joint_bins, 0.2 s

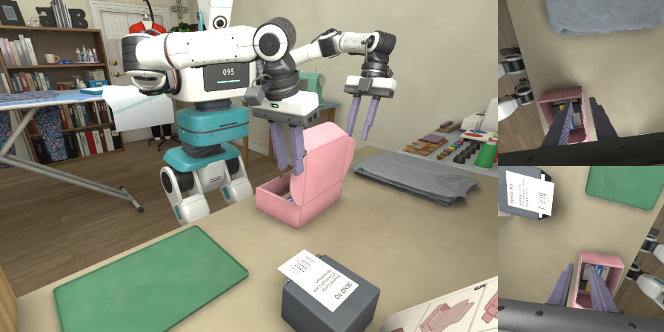R joints 105 26 -100 54 -64 89 -67, 600 -175 979, -1 25 -97, -100 -8 -1, 31. L joints 114 29 -115 68 -54 78 -53, 574 157 978, 3 -26 -97, 100 8 1, 35. Torso joints 303. Base. Camera 944 -595 1213, -69 60 -40, 66 75 0

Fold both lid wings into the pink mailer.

122 130 127 135 125 119 131 52 121 128 127 134 123 117 131 60 128 128 128 128
